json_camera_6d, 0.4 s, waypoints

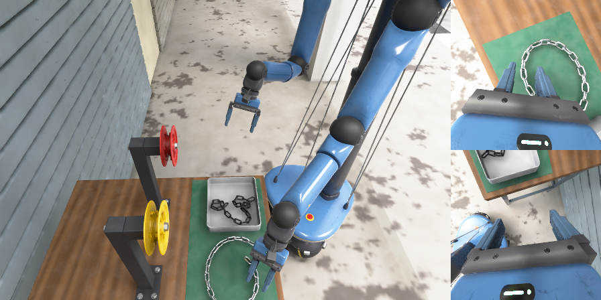R 56 -97 1139, -27 88 39, -96 -25 -9, 94. L 95 388 838, -33 92 19, -85 -38 37, 42. Camera 930, 0 -70 -72
{"right": {"position": [0.056, -0.097, 1.139], "rotation": [-0.024, 0.402, -0.916, -0.964, -0.252, -0.086], "gripper": 0.094}, "left": {"position": [0.095, 0.388, 0.838], "rotation": [-0.417, 0.034, -0.908, -0.845, -0.381, 0.374], "gripper": 0.042}}

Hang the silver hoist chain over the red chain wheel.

{"right": {"position": [0.056, -0.097, 1.139], "rotation": [-0.024, 0.401, -0.916, -0.964, -0.252, -0.086], "gripper": 0.094}, "left": {"position": [0.095, 0.413, 0.864], "rotation": [-0.417, 0.033, -0.908, -0.845, -0.381, 0.374], "gripper": 0.042}}
